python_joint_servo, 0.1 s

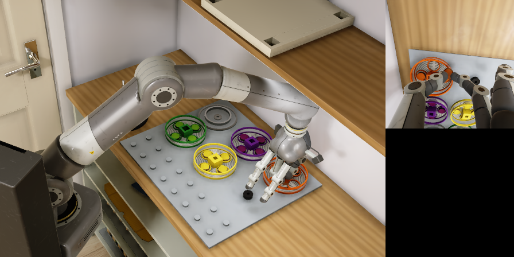R joints 53 41 2 72 -24 79 134, 467 -518 86, -1 1 -100, -89 47 1, 5, tips 0 -16 176, 30 113 167, 0 12 178, -30 112 167. Torso joints 693. Base. Camera -702 -698 1283, 69 28 -67, 41 -91 4
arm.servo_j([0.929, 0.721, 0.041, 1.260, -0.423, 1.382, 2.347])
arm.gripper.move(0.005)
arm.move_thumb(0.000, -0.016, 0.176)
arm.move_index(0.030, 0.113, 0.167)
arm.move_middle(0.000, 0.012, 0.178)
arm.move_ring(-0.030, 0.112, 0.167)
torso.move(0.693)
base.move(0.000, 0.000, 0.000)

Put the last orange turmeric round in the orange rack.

arm.servo_j([0.899, 0.828, 0.029, 1.086, -0.445, 1.460, 2.333])
arm.gripper.move(0.000)
arm.move_thumb(0.000, -0.012, 0.175)
arm.move_index(0.030, 0.117, 0.163)
arm.move_middle(0.000, 0.007, 0.176)
arm.move_ring(-0.030, 0.111, 0.167)
